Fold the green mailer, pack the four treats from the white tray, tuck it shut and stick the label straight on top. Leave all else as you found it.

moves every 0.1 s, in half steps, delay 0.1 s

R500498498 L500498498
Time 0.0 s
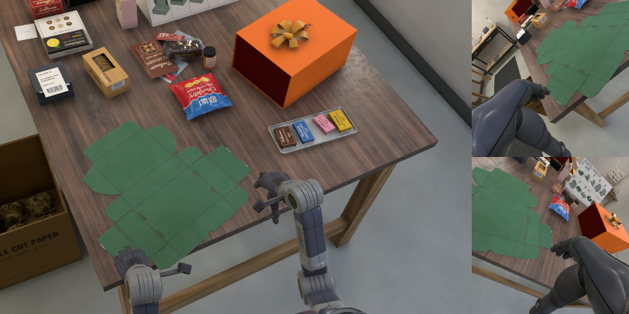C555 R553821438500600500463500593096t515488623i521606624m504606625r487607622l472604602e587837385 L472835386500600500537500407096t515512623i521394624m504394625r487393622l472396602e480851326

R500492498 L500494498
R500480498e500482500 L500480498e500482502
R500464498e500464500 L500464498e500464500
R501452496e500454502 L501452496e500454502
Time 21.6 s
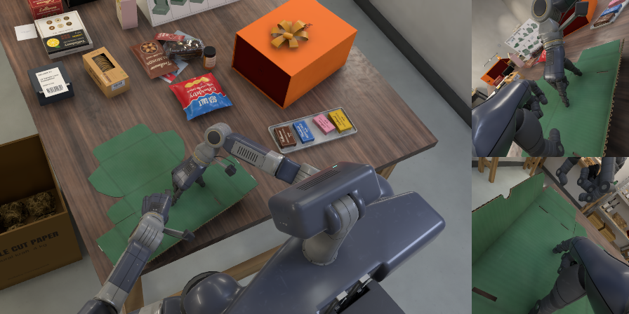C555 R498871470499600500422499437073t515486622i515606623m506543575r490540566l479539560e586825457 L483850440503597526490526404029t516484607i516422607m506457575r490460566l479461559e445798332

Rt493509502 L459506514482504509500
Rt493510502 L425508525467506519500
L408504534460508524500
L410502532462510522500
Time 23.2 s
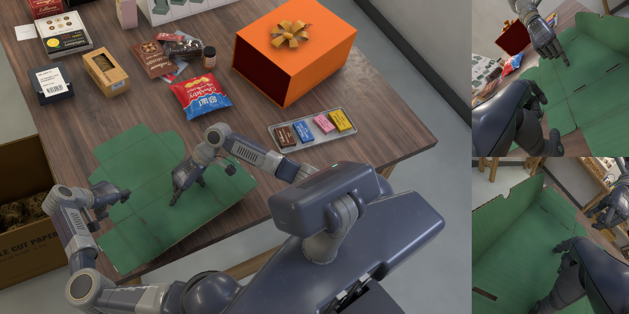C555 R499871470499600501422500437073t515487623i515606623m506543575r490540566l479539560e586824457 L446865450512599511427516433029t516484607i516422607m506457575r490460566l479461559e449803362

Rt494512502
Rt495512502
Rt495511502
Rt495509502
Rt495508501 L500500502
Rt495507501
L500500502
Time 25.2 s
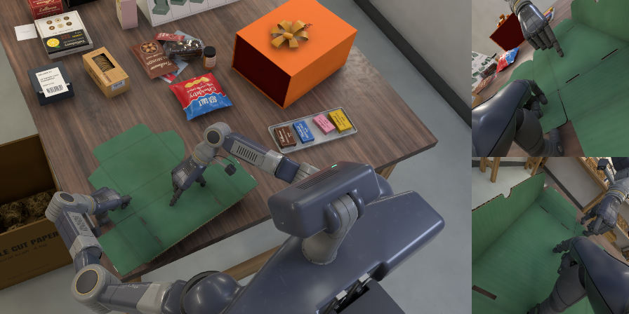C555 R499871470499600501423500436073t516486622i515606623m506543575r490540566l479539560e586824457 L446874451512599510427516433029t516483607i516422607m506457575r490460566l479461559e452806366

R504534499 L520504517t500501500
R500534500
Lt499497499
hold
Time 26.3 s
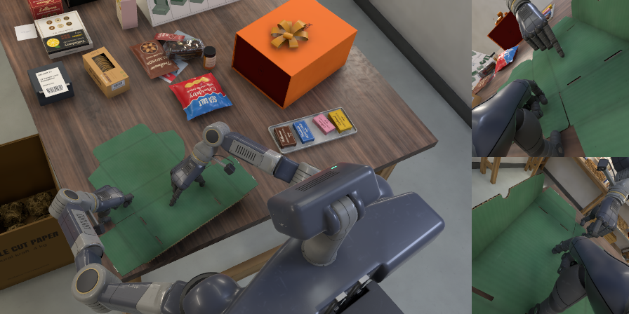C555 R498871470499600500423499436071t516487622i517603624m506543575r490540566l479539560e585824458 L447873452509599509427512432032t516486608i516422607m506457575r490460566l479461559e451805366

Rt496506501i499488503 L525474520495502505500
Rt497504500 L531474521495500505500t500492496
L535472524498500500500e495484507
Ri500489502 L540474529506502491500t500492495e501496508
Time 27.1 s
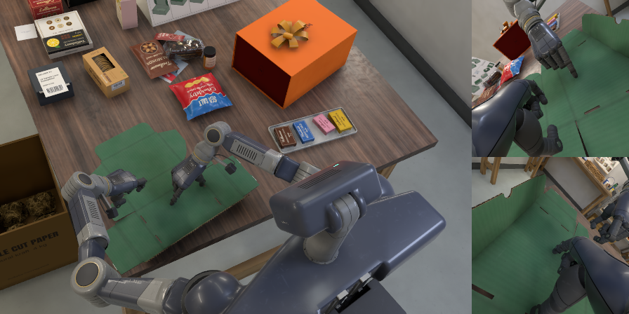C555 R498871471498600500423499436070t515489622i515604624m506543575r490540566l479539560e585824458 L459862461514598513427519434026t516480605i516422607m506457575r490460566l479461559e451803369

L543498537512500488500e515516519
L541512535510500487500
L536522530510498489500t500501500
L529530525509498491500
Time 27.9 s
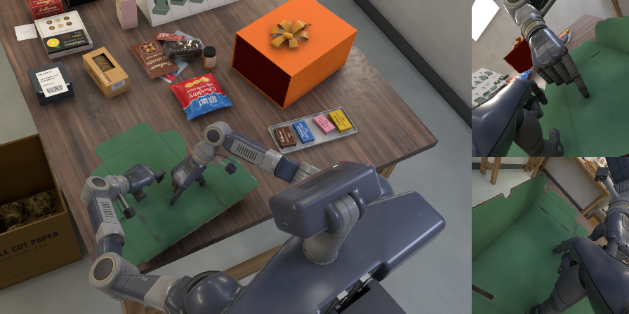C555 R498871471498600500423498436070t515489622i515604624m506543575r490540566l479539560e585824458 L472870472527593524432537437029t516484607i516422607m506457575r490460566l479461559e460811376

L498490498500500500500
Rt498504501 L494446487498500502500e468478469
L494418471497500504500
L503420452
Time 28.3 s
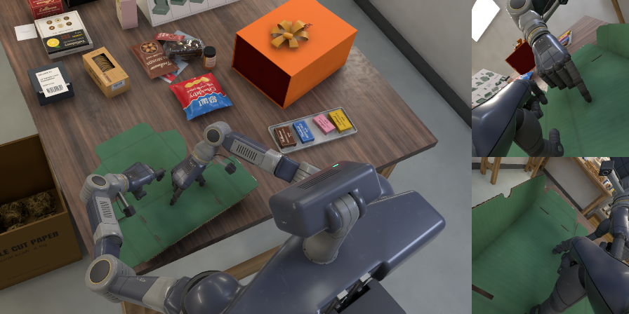C555 R498871471498600500424498436070t515488622i515603624m506543575r490540566l479539560e585824458 L471860469526594524431535436029t516484607i516422607m506457575r490460566l479461559e454808370

L516432438
L526446427500500498500e473496413
L533456420503500496500e482500410
L535462416503502494500e492504412
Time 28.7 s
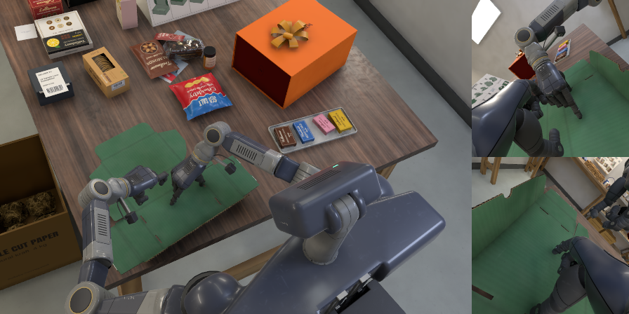C555 R498871471498600500424498436070t515488622i515603624m506543575r490540566l479539560e585824458 L477848454526593525432536436029t516484607i516422607m506457575r490460566l479461559e448807351

L537470417e500506411
L536478414501500496500e508510410
L536482413503498494500e517512405
L534482410503498494500e525510405
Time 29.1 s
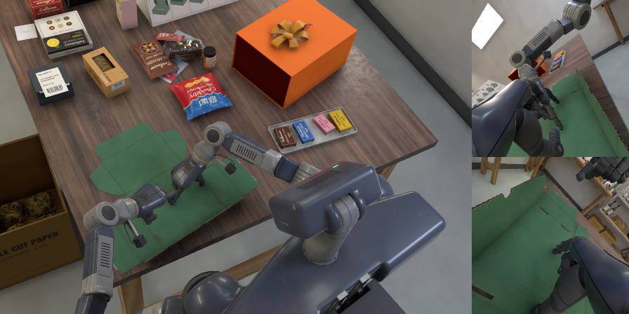C555 R498871471498600500424498436070t515488622i515603624m506543575r490540566l479539560e585824458 L485842435528592527433539437029t516484607i516422607m506457575r490460566l479461559e450809330

L534484410501498496500e533508406
L534486410501498496500e541506407
L527488433e535506429
L513494470500500498500e517500468
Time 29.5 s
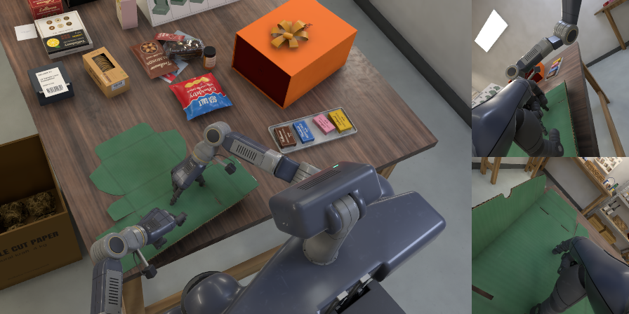C555 R498871471498600500423498436070t515488622i515603624m506543575r490540566l479539560e585824458 L492838416529591530436542436029t516484607i516422607m506457575r490460566l479461559e458810311

hold
Rt499504500
hold
hold
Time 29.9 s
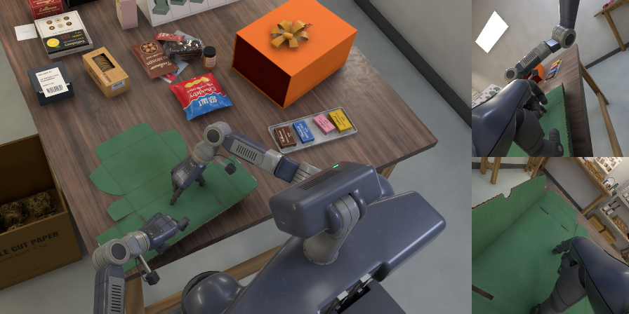C555 R498871471498600500424498436070t515488622i515603624m506543575r490540566l479539560e585824458 L493838416530591529436542436029t516484607i516422607m506457575r490460566l479461559e458810311

hold
L496502499
hold
L496502501
hold
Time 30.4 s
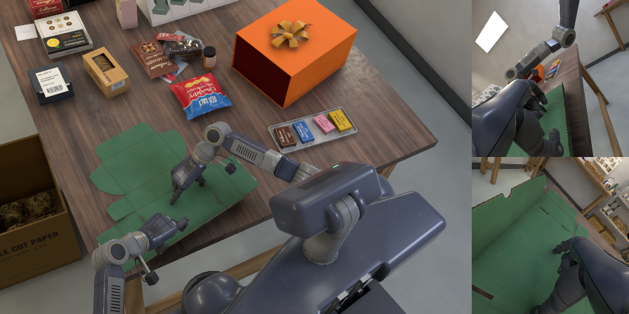C555 R498871471498600500424498436070t515488621i515603624m506543575r490540566l479539560e585824458 L492838416530591529436542436029t516484607i516422607m506457575r490460566l479461559e458810310

Rt499504501
hold
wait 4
L497536506500502500500t499502502i499498503
L497570508500504500500t499507510i499490515
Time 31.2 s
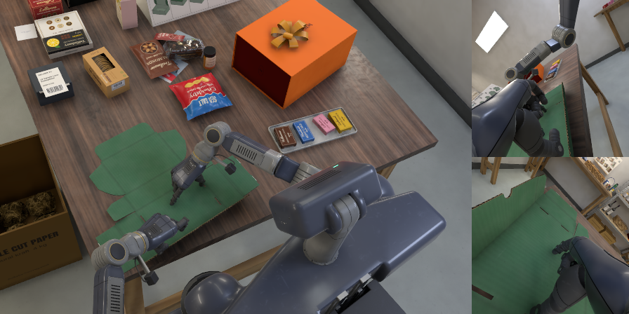C555 R498871471498600500424498436070t515488622i515603624m506543575r490540566l479539560e585824458 L492841416530591529435542436030t516484607i516422608m506457575r490460566l479461559e459812311

L499584506t500514516i499483517e519532507
L498582502t500523514i500478511e520528503
L498570502t499520506i501485502e520526503
L493550503t501512501i501492499e513518506
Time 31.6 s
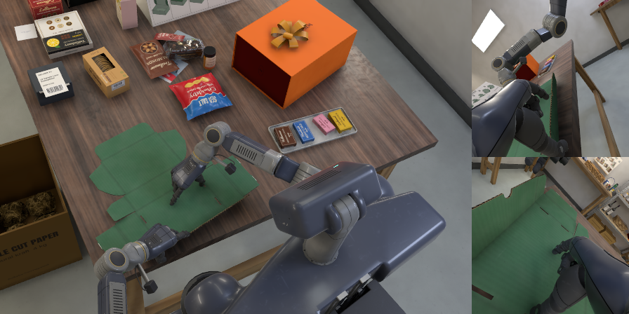C555 R498871471498600500424498436070t515488622i515603624m506543575r490540566l479539560e585824458 L492858416531591529435542437065t515507624i515397624m506457575r490460566l479461559e464818312

L476520512t500506499
L458492524
L453480539
L464476551
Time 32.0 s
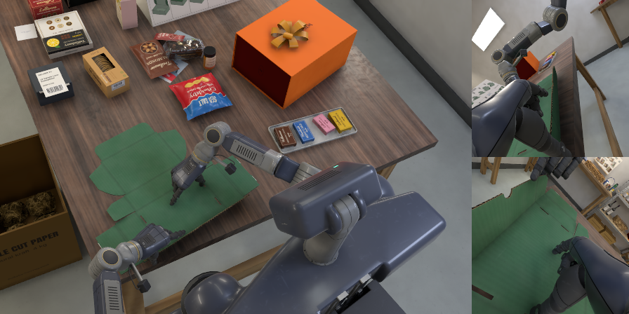C555 R498871471498600500424498436070t515488622i515603624m506543575r490540566l479539560e585824458 L485858421530591529434542437072t516512623i515395624m506457575r490460566l479461559e461818318

L479478559e465484555
L494480564
L512486565t499499500
L527490561
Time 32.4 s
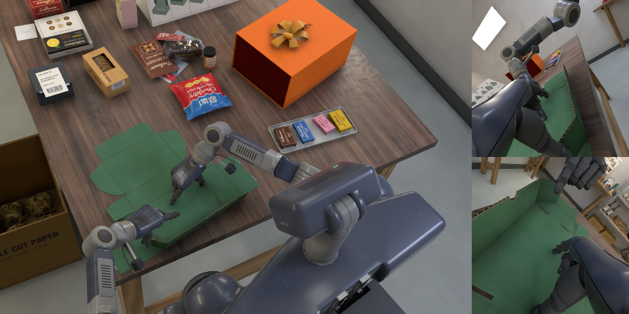C555 R498871471498600500424498436070t515488622i515603624m506543575r490540566l479539560e585824458 L484854434531591528434542437073t516514622i515395624m506457575r490460566l479461559e455816330

L541496549t499498501e491498543
L553500539t499497501e495498534
L559506523t499497501e503506523
L559512509e507510509
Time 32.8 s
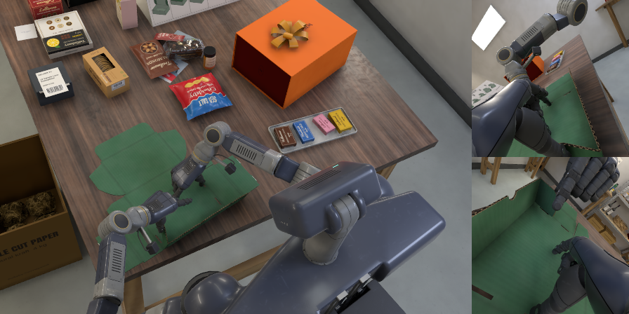C555 R498871471498600500424498435070t515488622i515603624m506543575r490540566l479539560e585824458 L494854443530591528434542437073t515513623i515395624m506457575r490460566l479461559e454816338

L553514496t500497501
L542516488
L530514487
L518506489
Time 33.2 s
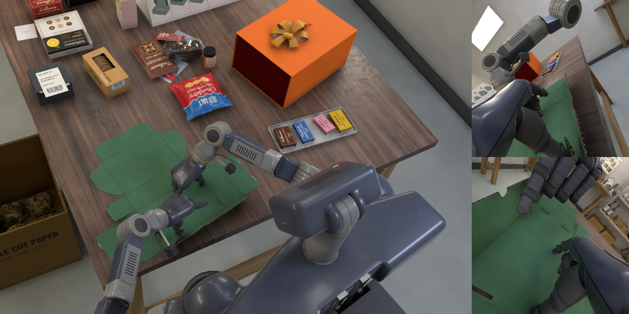C555 R498871471498600500424498435070t515488622i515603624m506543575r490540566l479539560e585824458 L504857441530591529434542437071t514511623i515395624m506457575r490460566l479461559e456818337

L494474501t501499500
L474442508e474468508
Re500500500 L478424497t502500500e470458497
L495426479t501502500e476460484
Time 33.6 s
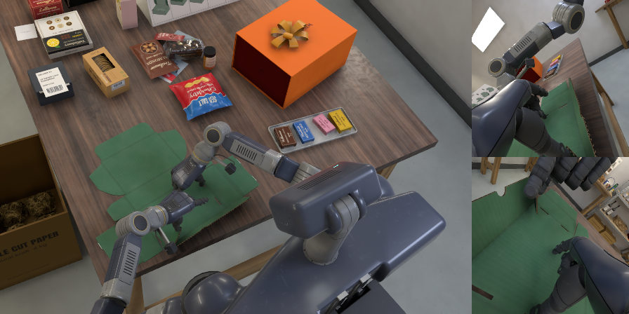C555 R498871471498600500424498435070t515488622i515603624m506543575r490540566l479539560e585824458 L502846440530591529434542437070t515510623i515395624m506457575r490460566l479461559e452813336

L501454482e488478486
L499484494
hold
hold
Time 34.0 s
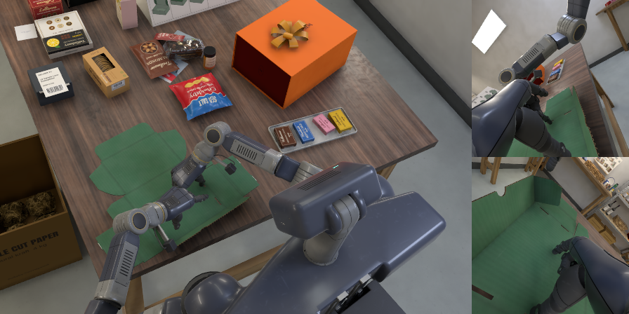C555 R498871471498600500424498436070t515488622i515603624m506543575r490540566l479539560e585823458 L502840438530591529434542437072t515512623i515395624m506457575r490460566l479461559e450810334

hold
Rt499504501
hold
hold
hold
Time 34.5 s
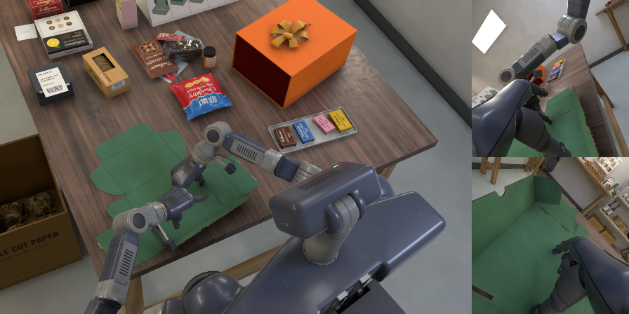C555 R498871471498600500424498436070t515488622i515603624m506543575r490540566l479539560e585823458 L502840438530591529434542437072t515512623i515395624m506457575r490460566l479461559e450810334

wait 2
L522510479
L541522458
L541538456e518516460
L529554468e521520469
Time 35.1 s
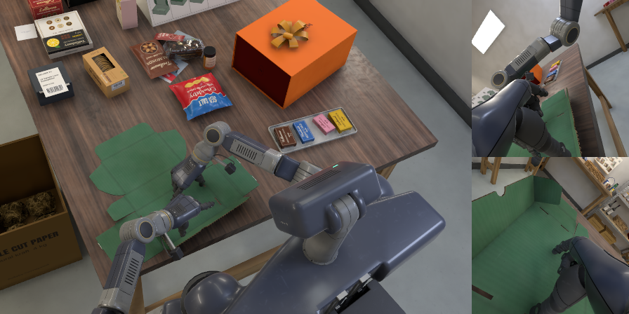C555 R498871471498600500424499436070t515489622i515603624m506543575r490540566l479539560e585823458 L509845431530591529435542437072t515512623i515395624m506457575r490460566l479461559e453813328

L514568486e525530482
L500570500e525532496
L483542520
L470506536
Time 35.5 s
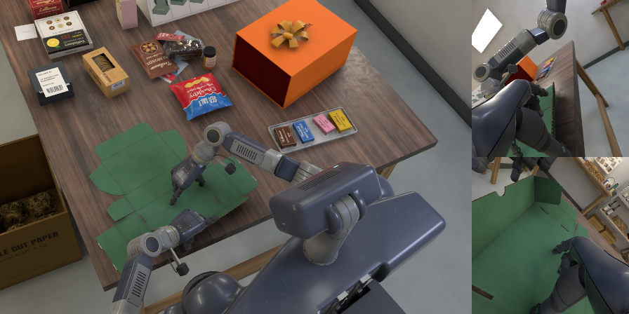C555 R498871471498600500424499436070t515489622i515603624m506543575r490540566l479539560e585823458 L509857430530591529435542437072t515512623i515395624m506457575r490460566l479461559e457818327

L470488538
L473486530
L480490525
L482496522t498500500
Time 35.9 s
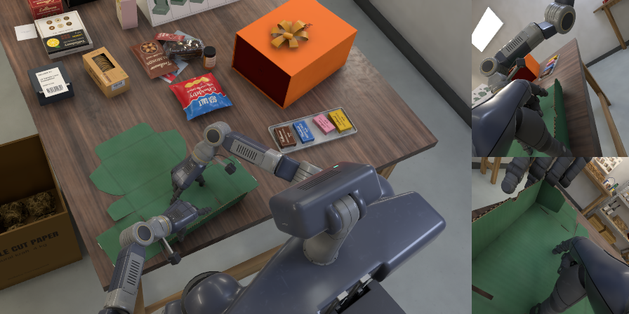C555 R498871471498600500424499436070t515489622i515603624m506543575r490540566l479539560e585823458 L504854437530591529434542437072t516512623i515395624m506457575r490460566l479461559e455817333

Rt500504500 L487498516
L490500511
Lt497500500
hold
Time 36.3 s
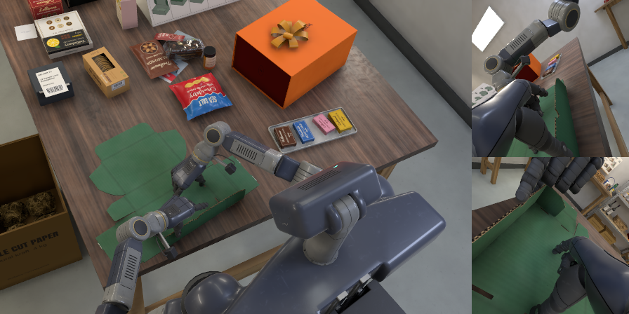C555 R498871471498600500424498435070t515489622i515604624m506543575r490540566l479539560e585823458 L503854439530591529435542437072t518513623i515395624m506457575r490460566l479461559e455817335

Lt495499500
Lt494499500
hold
L498498500t493499500
L508480489t493499500e491486493
L515460480t493499500e484474485
L513442484500502500500e479468491
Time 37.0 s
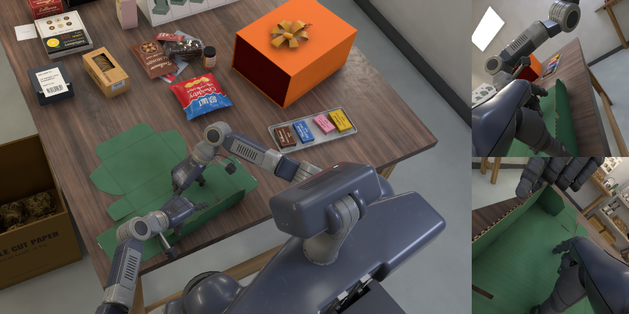C555 R498871471498600500424498435070t515488622i516604624m506543575r490540566l479539560e585823458 L504851437530591529435542437072t513512623i515395624m506457575r490460566l479461559e453815333

L506436491e480468499
L502458498t503501500
L500486500t504501500
Lt504501500
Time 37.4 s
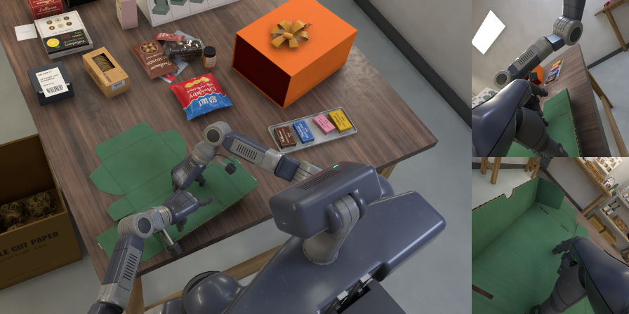C555 R498871471498600500424498435070t515488622i516604624m506543575r490540566l479539560e585823458 L505840436530591529434542437072t512512623i515395624m506457575r490460566l479461559e450810333

Lt502500500
hold
L481502507498500502500t501488502i500507502
L443506515495500503500t500484501i499511502
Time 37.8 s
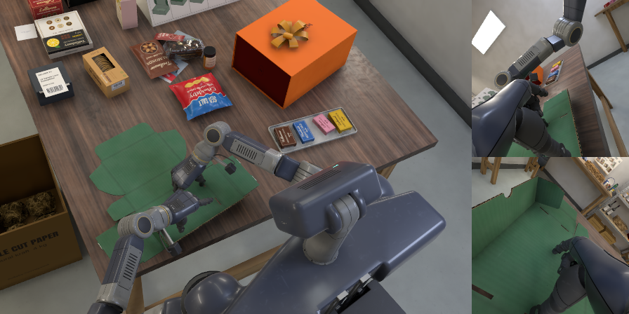C555 R498871471498600500424498435070t515488622i515604624m506543575r490540566l479539560e585823458 L504840436530591528434541437068t515509624i515396624m506457575r490460566l479461559e450810333

L414510521495502505500t500485498i500512501
L405510524493502507500t500489492i500511495e486480524
Rt499504501 L405510524493502509500t501488484i500510491e481472529
L405510526493502509500t501491486i501512483e485476532
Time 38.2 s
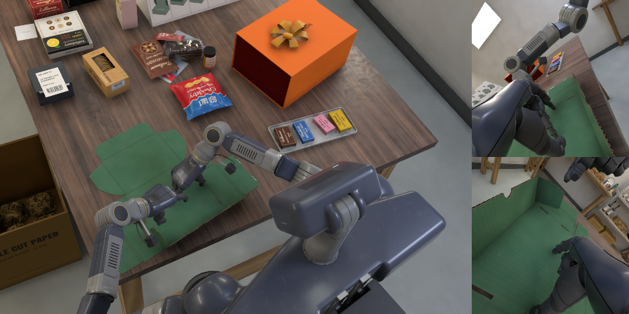C555 R498871471498600500424498435070t515488622i516604624m506543575r490540566l479539560e585823458 L485842440526594524431535436039t516489617i515414621m506457575r490460566l479461559e448806338

Ri500488503 L407514526493500507500t500492498i500509497m500500499e488478539
Rt499504501 L409520526491500509500t499501500i500500497e489476543
L409526528490502511500t499500499i500501499e492478551
L411530528490502511500t500489494i502512493m500500498r500499498l500500499e495478558
